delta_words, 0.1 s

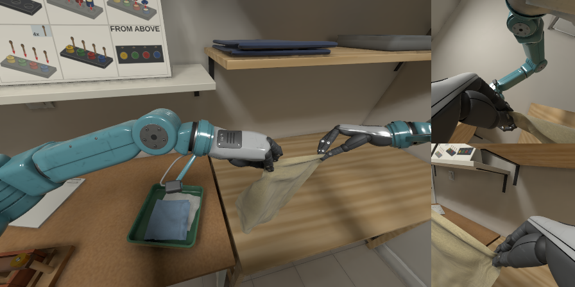R 312 282 305, -58 80 -14, -46 -18 87, 0, tips 16 44 125, 22 52 126, 7 49 126. L 108 223 210, 64 73 26, -77 56 32, 0, tips 14 -42 125, 21 -50 126, 4 -49 124. Base. Head -12 38. Camera 592, 0 62 79, 100 0 0

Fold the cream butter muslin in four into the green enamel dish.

R right 11 up 8 near 4 tipaway 2 tipright 3t503534484i496477488m497488494 L right 5 down 7 near 4 tipaway 6 cw 4 tipleft 1t506466484i497522489m501509495 B500500500 E499500
